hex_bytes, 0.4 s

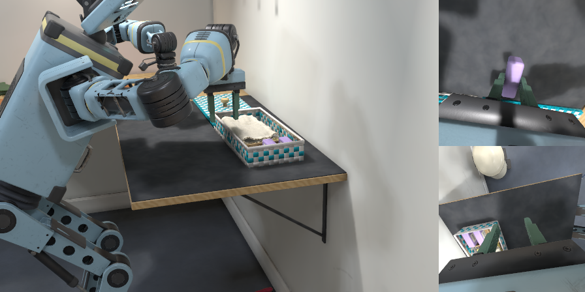R -4 407 1389, 1 100 0, -97 1 -26, 53. L -205 492 1918, 1 100 0, -16 0 99, 30. Base. Camera 590, -1 33 94, 100 4 0

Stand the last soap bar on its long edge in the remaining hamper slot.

80080080080080080084F8097FC6B0800800800C6C800800800
